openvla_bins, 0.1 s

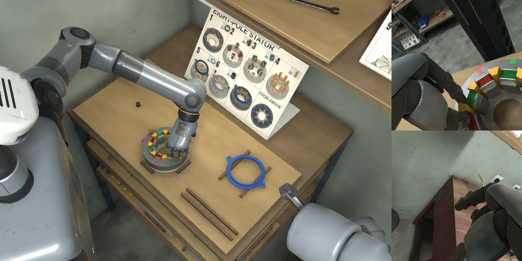R 256 208 714, 0 57 82, 95 -26 17, 71, tips 17 -13 122, 29 105 124, 6 44 75, -13 40 67. L -62 69 1321, -3 56 83, 36 -77 53, 4, tips 17 -31 123, 24 -57 125, 6 -45 64, -14 -43 57. Base. Camera 1200, -1 -57 -82

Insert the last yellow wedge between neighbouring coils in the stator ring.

128 128 128 128 128 128 188 128 128 128 128 128 128 128 128 128 128 128 128 128 127 127 128 128 128 12 128 129 128 128 127 128 128 128 128 128 128 128 128 128 128
